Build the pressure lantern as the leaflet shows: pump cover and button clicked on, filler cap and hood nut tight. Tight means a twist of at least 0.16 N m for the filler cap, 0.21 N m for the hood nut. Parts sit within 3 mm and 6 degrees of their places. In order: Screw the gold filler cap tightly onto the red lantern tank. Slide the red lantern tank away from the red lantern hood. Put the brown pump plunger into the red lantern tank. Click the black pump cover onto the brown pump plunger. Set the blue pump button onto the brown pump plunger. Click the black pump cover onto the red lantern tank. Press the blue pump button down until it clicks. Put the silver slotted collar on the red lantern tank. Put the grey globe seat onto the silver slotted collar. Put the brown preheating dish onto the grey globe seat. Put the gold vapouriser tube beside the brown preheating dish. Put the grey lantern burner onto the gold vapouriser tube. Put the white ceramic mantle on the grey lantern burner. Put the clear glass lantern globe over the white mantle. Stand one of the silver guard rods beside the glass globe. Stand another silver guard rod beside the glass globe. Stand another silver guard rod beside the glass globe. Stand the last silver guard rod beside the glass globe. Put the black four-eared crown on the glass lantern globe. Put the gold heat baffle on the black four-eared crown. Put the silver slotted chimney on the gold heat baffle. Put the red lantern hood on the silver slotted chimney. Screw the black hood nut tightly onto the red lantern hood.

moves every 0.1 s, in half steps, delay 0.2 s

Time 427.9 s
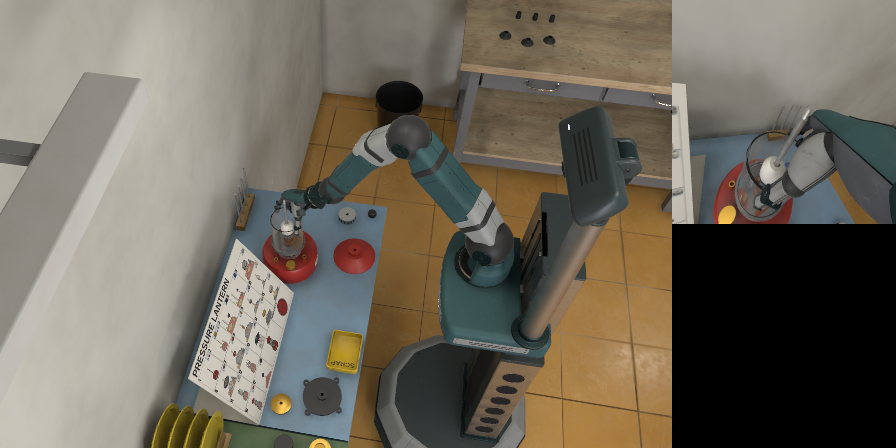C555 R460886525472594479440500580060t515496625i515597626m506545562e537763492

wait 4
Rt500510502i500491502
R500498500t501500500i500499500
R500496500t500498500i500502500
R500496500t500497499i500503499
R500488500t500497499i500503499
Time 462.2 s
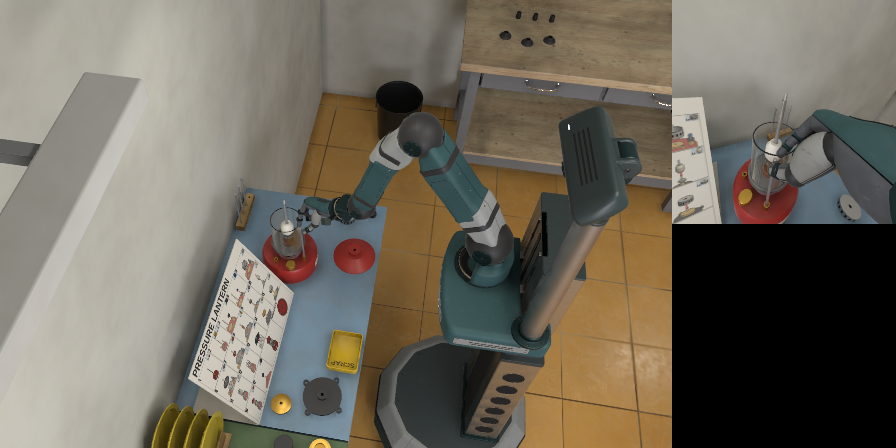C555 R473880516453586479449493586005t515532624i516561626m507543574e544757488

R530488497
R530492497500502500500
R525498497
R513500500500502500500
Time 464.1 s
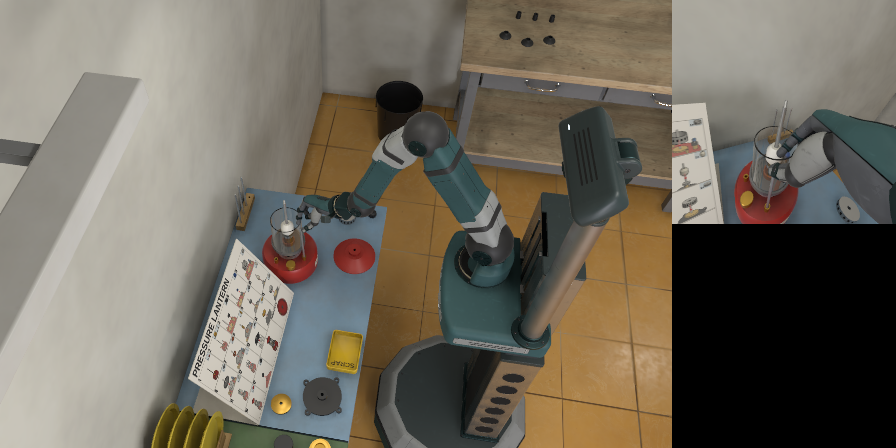C555 R472878515454586479449494586005t515532624i516561626m507543574e545755487

R500514500
hold
R500504500
hold
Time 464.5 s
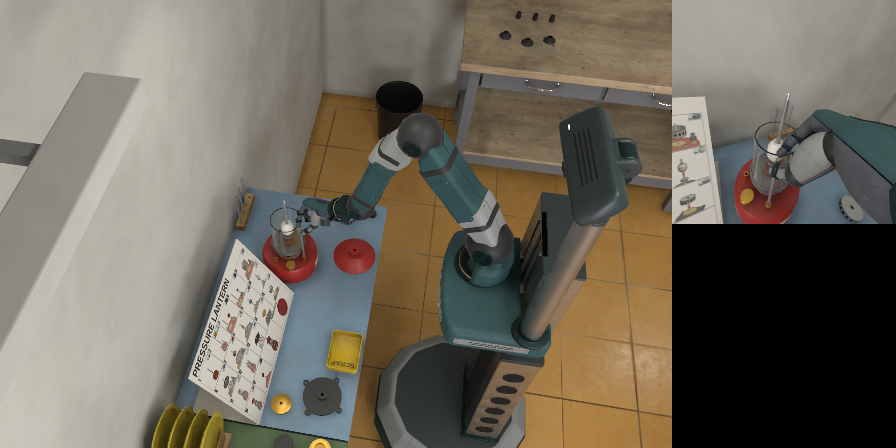C555 R472881515454586479449493586005t515532624i516561626m507543574e542758489

hold
hold
Ri499501500
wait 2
Rt500505500i501495500
hold
Rt500505500i501495500
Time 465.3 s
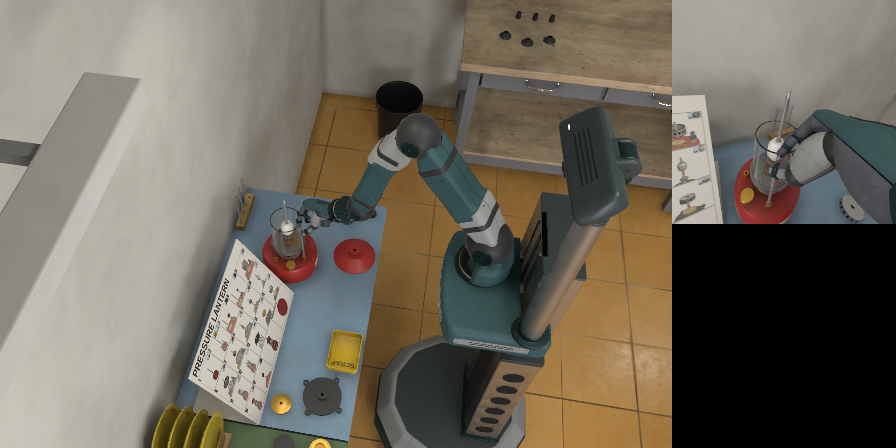C555 R472882515454586479449493586005t515532624i515561625m507543574e542758489

Rt500505500i501494500
Rt500505500
Rt500502499i500497499
Rt500503498i500496498m500500497
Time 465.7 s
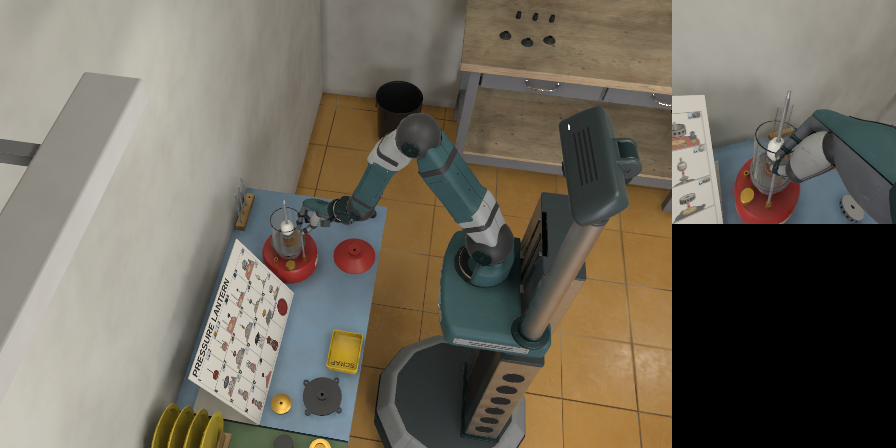C555 R472882515454586479449493586000t515537625i516556626m507543574e542758489

R500500500
Rt500507498i501494498m500500497
Rm500500497
hold
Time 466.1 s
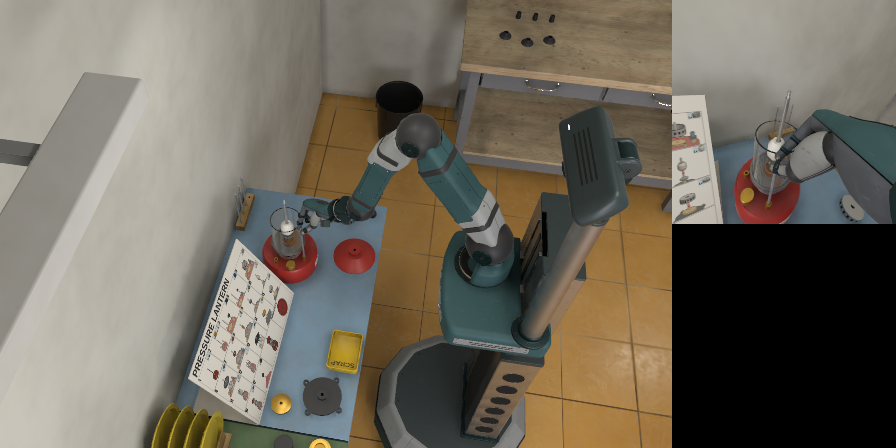C555 R472882515454586479449493586000t515537624i516555626m507544572e542758489

hold
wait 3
R499500498
R498500496
R497500495
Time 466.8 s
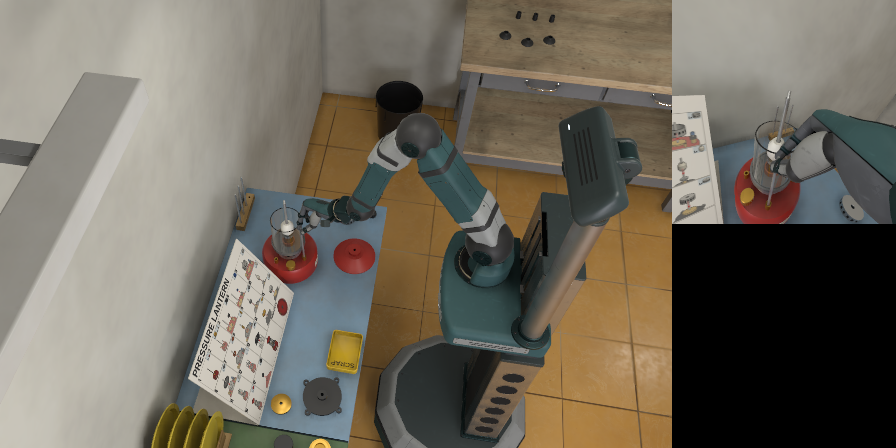C555 R472882515454586479449493586000t515538624i516555626m507544569e542758489

R497500495500498500500
hold
hold
hold
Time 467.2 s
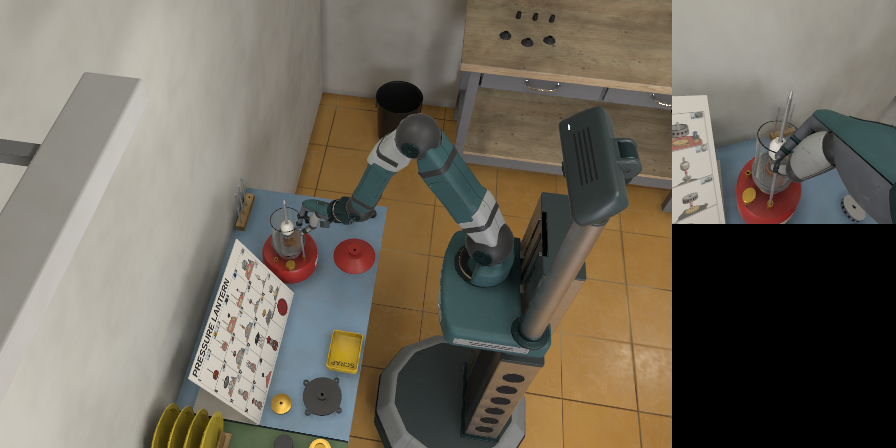C555 R472882514454586478448494585000t515538624i516555626m507544569e542758488

hold
hold
Rt501505499m500500499
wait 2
R500498500t500503499i500497499
Rt500500499i500501500m500500501
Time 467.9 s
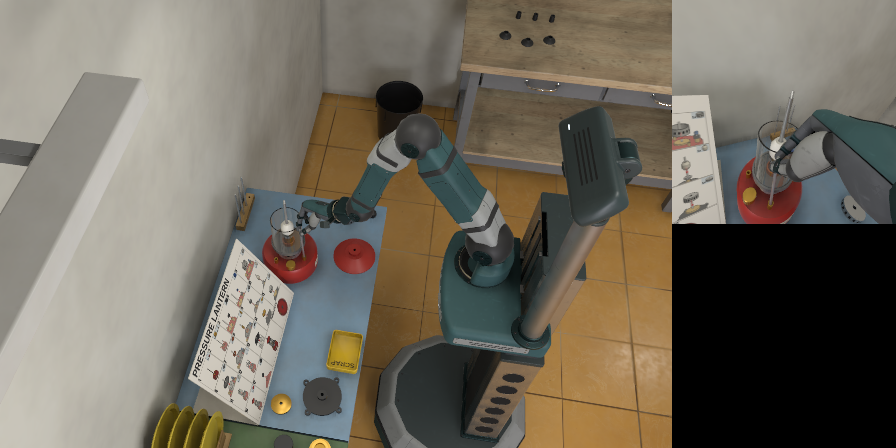C555 R472882514454586478448493585000t515538625i516555626m507544568e542758488

R500496500t500498500i500502500
Rt500496500i500504500
Rt500494500i499506500m500500501
R500496500t500496500m500500502
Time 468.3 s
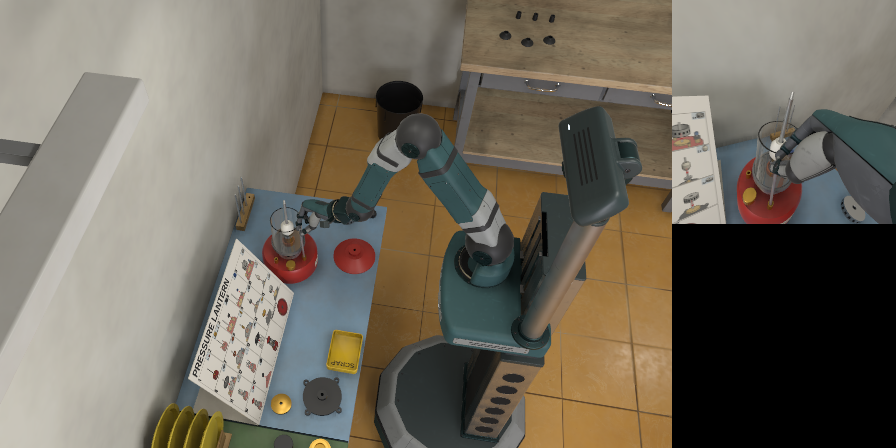C555 R472881514454586478448493585000t515537624i516557626m507544569e542758488

R500492500i499503500m500499503
R502486499m500499503
R503480501m499500502
R507476501m499501502
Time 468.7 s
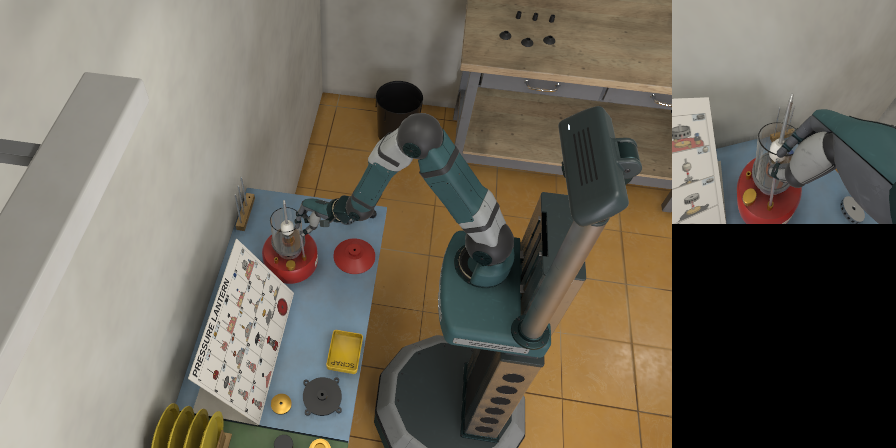C555 R472880514454586478448493585005t515532624i515562626m507543572e543757488

R521480503500504500500
R536488505500506500500
R537494506
R527498505499504498500
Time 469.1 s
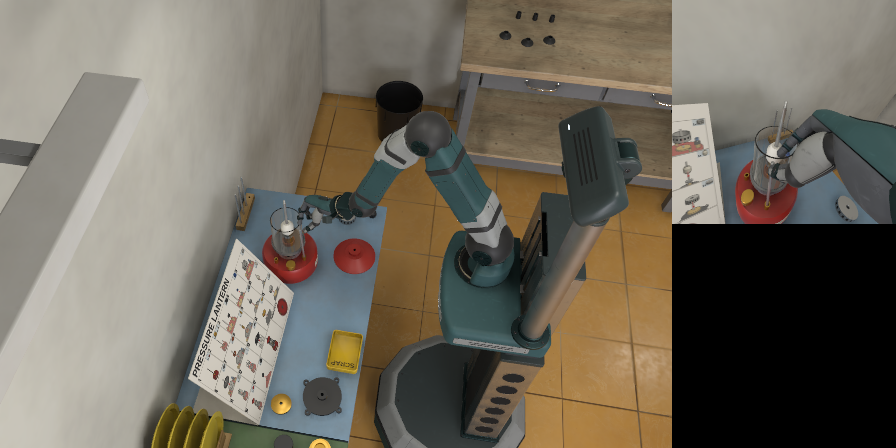C555 R475876514453586479449493586006t515532625i515562626m506544574e547754486

R513500503
hold
hold
hold
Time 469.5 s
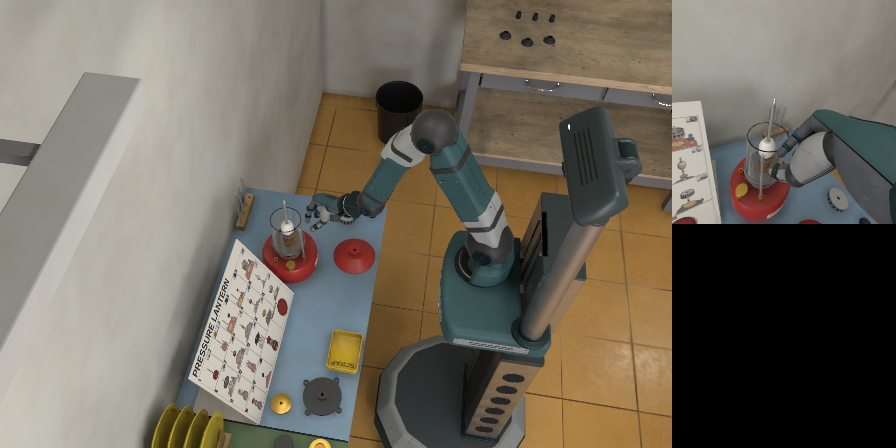C555 R479876515453586480451494587006t515532625i515562626m506544574e550752486

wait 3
R497496508
R492490520500502496500
R480484541498504492500
R469482560499504489500
R458484578498506487500
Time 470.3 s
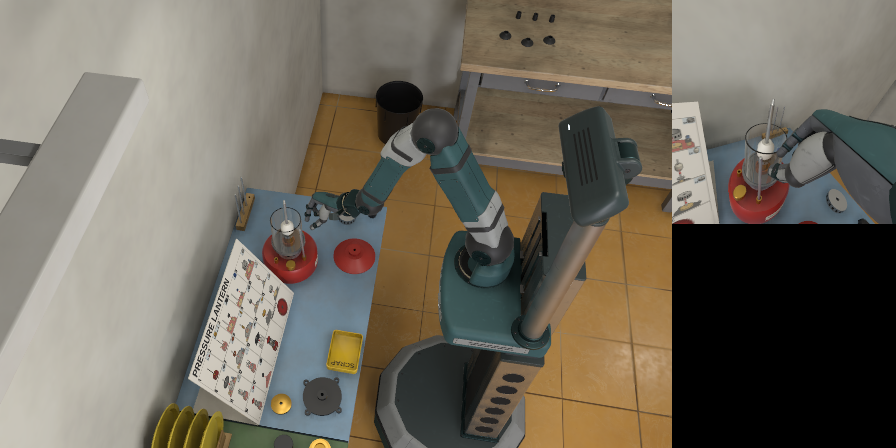C555 R478875517454587480451495587006t515532625i515562626m506544574e550752486

R449490590497506486500
R443500593496506488500
R440510590498504492500
R436518587499504494500
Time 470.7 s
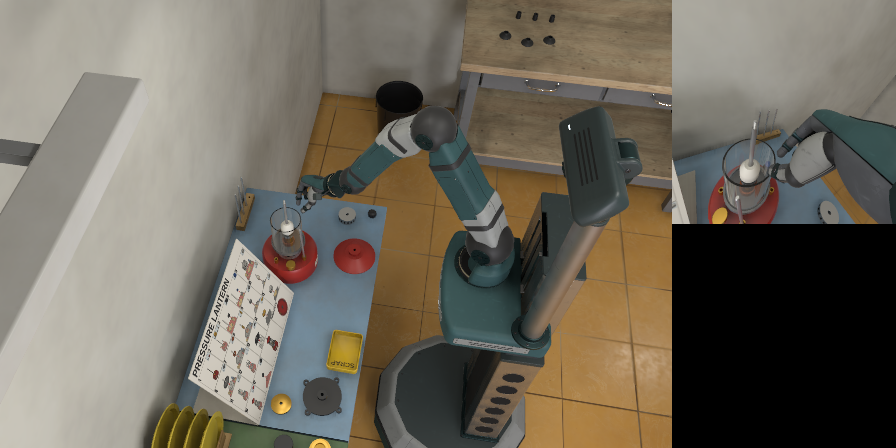C555 R470872531461590480454500589006t515532625i515562626m506544574e549754490

R435526586
R434532579502502499500
R433536576503502501500
R432540574501504502500
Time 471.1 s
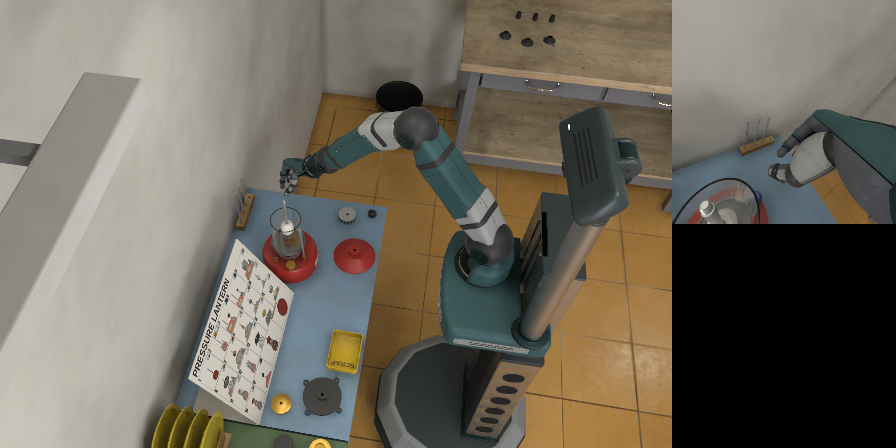C555 R457876548466592479457504590006t515532625i515562626m506544574e540764499

R431542572502504504500
R430544570503504505500
R433544567504502507500
R438542560504502507500
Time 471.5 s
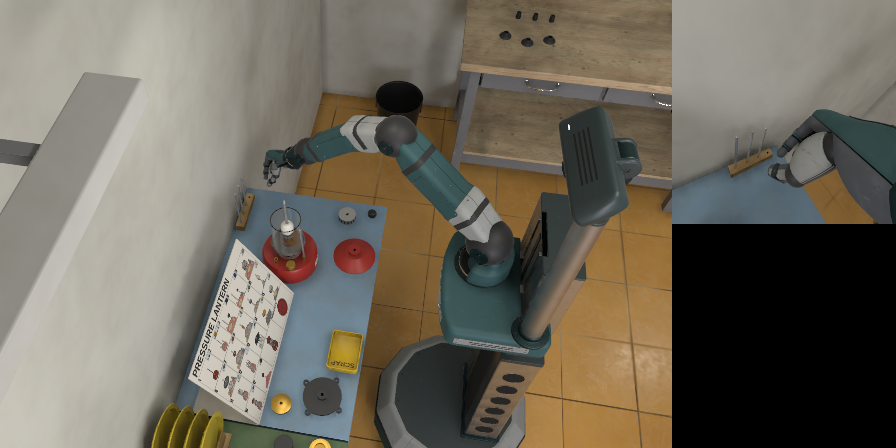C555 R443884563466592480459504591006t515532625i515562626m506544574e531780508

R446536549503502505500
R460526536
R476516523
R488508512502500504500
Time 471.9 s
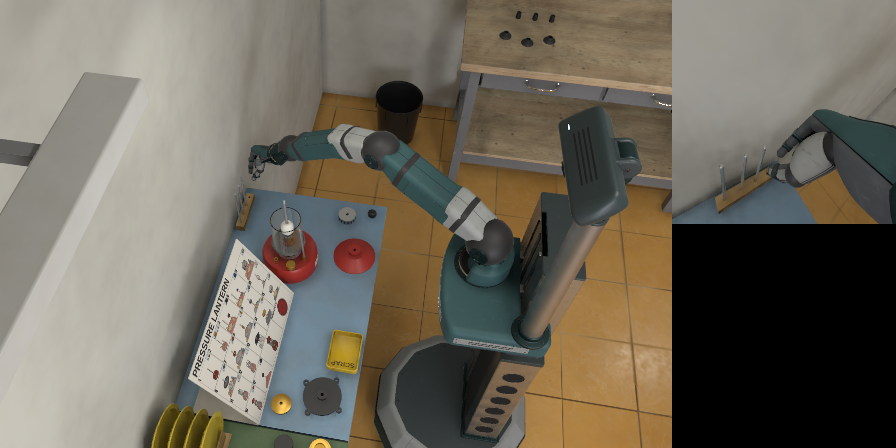C555 R430892575463591482460502592006t515532625i515562626m506544574e525800514

hold
hold
hold
hold
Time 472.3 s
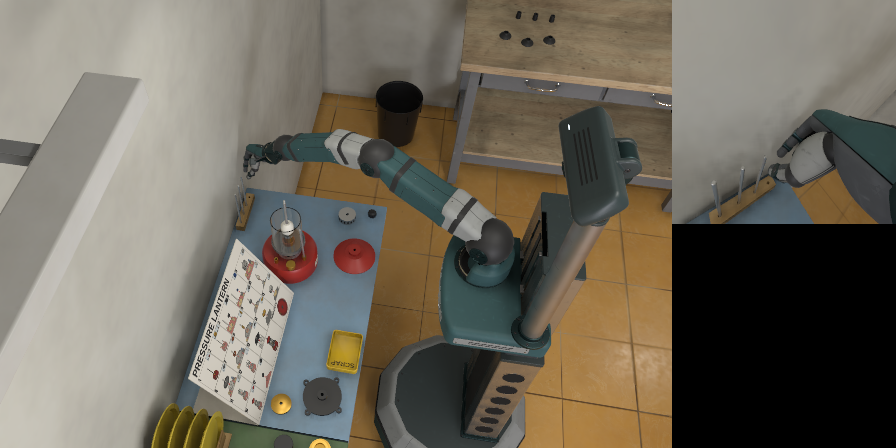C555 R427894578462591483460500592006t515532625i515562626m506544574e523806515

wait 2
R493500499
R485500496500498500500
R477506494
R472508494500496500500
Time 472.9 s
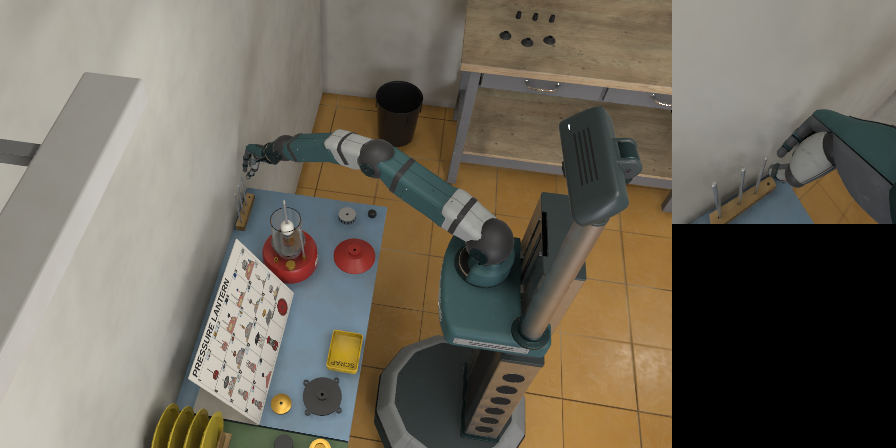C555 R426894578461591483460500592006t515532625i515562626m506544574e523807515

R480518496
R490522498
R500522500
R500514500
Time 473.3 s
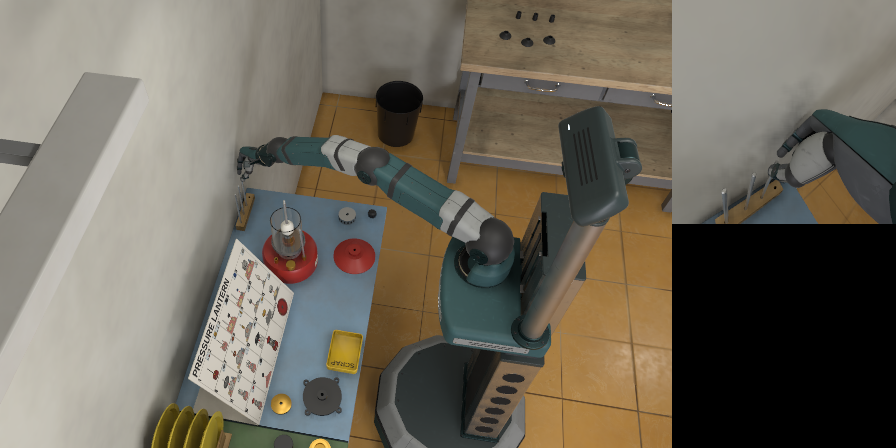C555 R421897577462591482458500591006t515532625i515562626m506544574e521813514

R500506500
R500502500
hold
hold
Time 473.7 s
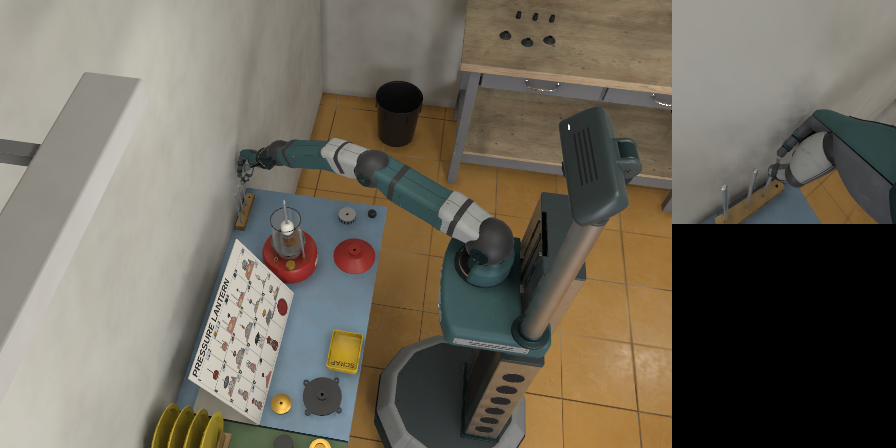C555 R421899577462591482458500591006t515532625i515562626m506544574e521816514

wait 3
Rt500506500i501493500
hold
Rt500506500i501493500
Rt500505500i501493499
Rt500502499i500496499
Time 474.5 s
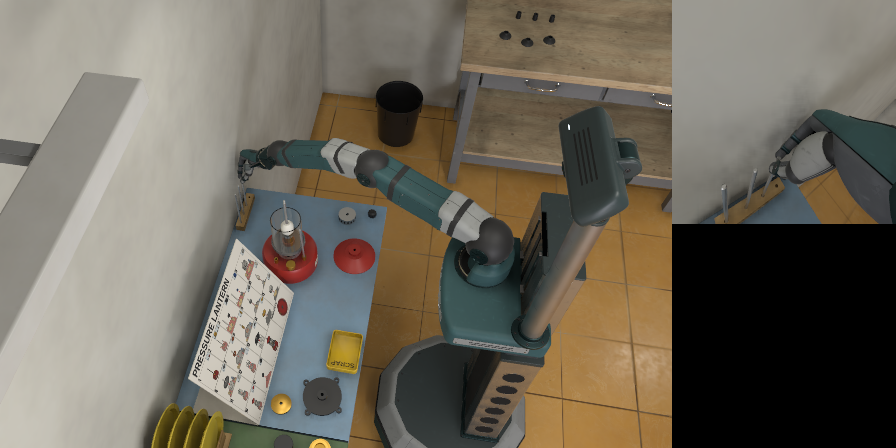C555 R421899577462591482458500591000t515537625i516556626m506544574e521816514

Rt501504498i501494498m500500498
Ri501495498m500500497
Ri501496498
Rm500500497
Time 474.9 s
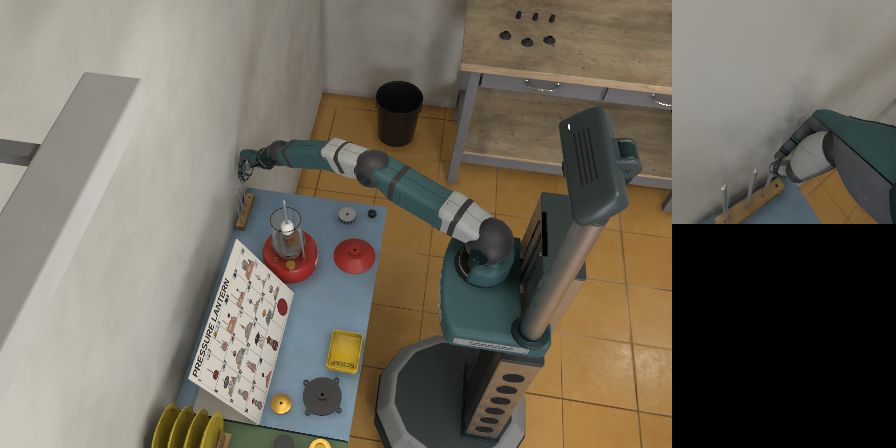C555 R421899577462591482458500591000t515537625i516554626m506544573e521816514

hold
hold
Rt500504499m500500498
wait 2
R500494500
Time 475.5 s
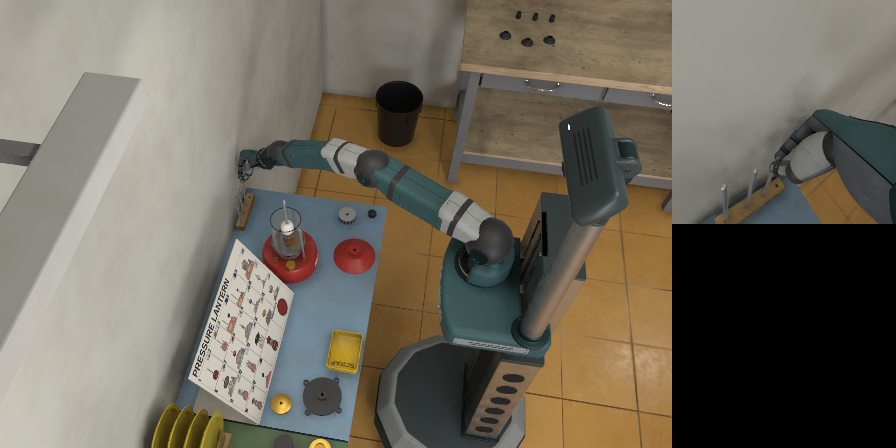C555 R421899577462591482458500591000t515537624i517554625m506544569e521816514

R500486500
R500474500
R501466502
R501466502
